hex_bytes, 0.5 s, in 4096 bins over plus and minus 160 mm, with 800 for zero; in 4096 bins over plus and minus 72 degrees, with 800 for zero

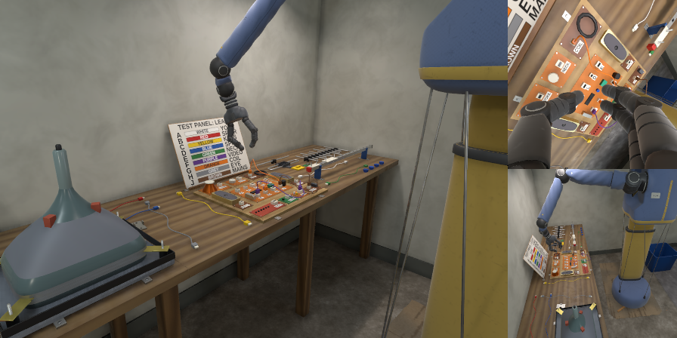R -33 313 1405, 35 93 -12, 92 -36 -16, 29, tips 0 -26 177, 15 25 178, -15 25 178. Base. Camera 1232, 0 29 96, 100 0 0

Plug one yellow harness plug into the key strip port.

20E99C8DA8C47DCB8BCEF800800800800800800800800800800800800
